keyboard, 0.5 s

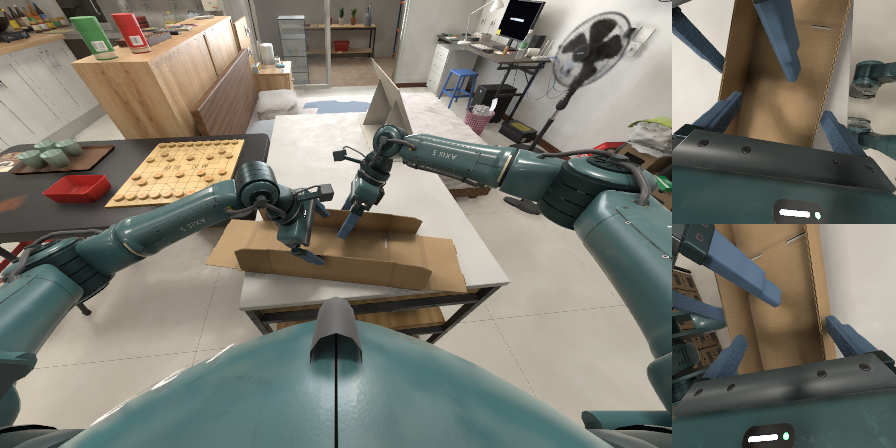R 21 408 382, -44 87 -22, 9 28 95, 110. L -34 409 330, 44 87 20, -9 27 -96, 110. Base. Head 0 48. Camera 506, 0 74 67, 100 0 0

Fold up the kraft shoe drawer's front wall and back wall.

R> a2 f13 s28 k7 j1 L> d3 f15 w29 i7 l1
